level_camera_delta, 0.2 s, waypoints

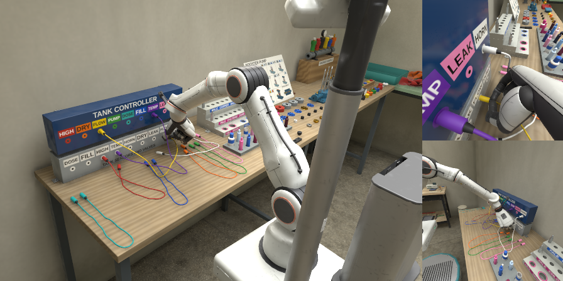R -154 708 1341, -50 84 21, 67 23 70, 0, tips 24 56 153, 27 76 155, 10 64 89, -15 60 80, -31 59 72. Base. Camera 746, 3 46 89, 100 -6 0

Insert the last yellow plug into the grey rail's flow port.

R497497500501499500500t503517492i504483491m500500499r500502499l500501500 B500500500
